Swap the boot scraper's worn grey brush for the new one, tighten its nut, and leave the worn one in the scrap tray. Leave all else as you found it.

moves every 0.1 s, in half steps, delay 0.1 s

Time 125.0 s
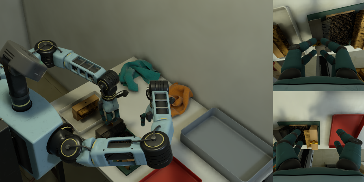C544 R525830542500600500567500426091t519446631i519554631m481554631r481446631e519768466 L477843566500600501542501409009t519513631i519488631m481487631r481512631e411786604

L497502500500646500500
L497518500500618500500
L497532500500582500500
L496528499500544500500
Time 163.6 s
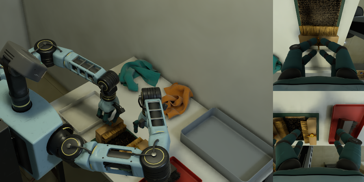C544 R518831534500600500568500426092t519446631i519554631m481554631r481446631e518776457 L477843566500600501434500425007t519512631i519489631m481488630r481510631e411785604

L497498500500350500500
L497498500500348500500
L497498500500348500500
L497500500500348500500
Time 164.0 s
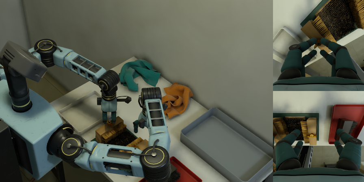C544 R518831534500600500568500426092t519446631i519554631m481554631r481446631e518776457 L477843566499600500516500401008t519512631i519488631m481488630r481512631e411785604

L497500500501348499500
L497500500501348499500
L496498499500348500500
L496498499500348500500
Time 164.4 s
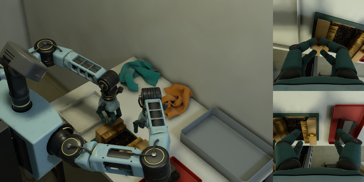C544 R518831534500600500568500426092t519446631i519554631m481554631r481446631e518776457 L477843566500600500587500451008t519512631i519488631m481488630r481512631e411785604

L497498500500348500500
L499502499500354500500
L499518499500382500500
L499532499500426500500
